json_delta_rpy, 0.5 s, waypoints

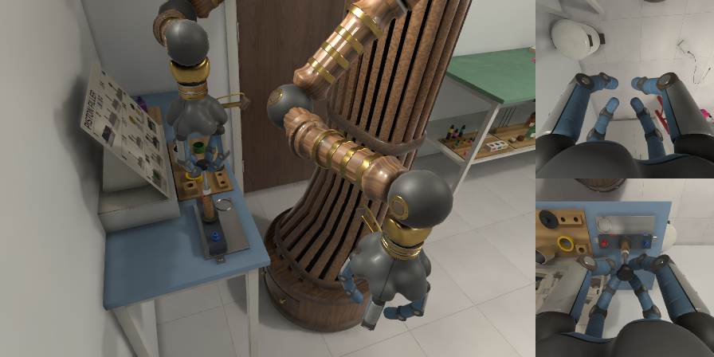R 579 101 1033, 0 0 -100, 83 55 0, 25, tips 0 -22 178, 23 0 178, 0 23 178, -21 0 178. L 416 546 924, -2 -2 -100, -86 -50 2, 40, tips 0 30 179, 30 0 179, 0 -30 179, -30 0 179. Base. Camera 775 732 1514, -40 -66 -63, -86 51 2

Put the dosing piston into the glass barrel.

{"right": {"position": {"x": -0.5, "y": 0.5, "z": -35.4}, "grip": 0.05, "thumb": {"thumb_x": 0.0, "thumb_y": 22.3, "thumb_z": -13.4}, "index": {"index_x": -32.8, "index_y": 0.0, "index_z": -21.3}, "middle": {"middle_x": 0.0, "middle_y": -34.8, "middle_z": -22.9}, "ring": {"ring_x": 34.7, "ring_y": 0.9, "ring_z": -22.9}}, "left": {"position": {"x": -0.3, "y": -0.1, "z": 0.2}, "grip": 0.21, "thumb": {"thumb_x": 0.0, "thumb_y": 0.3, "thumb_z": 0.1}, "index": {"index_x": 0.4, "index_y": -0.1, "index_z": 0.2}, "middle": {"middle_x": 0.0, "middle_y": -0.4, "middle_z": 0.2}, "ring": {"ring_x": -0.4, "ring_y": -0.1, "ring_z": 0.1}}}
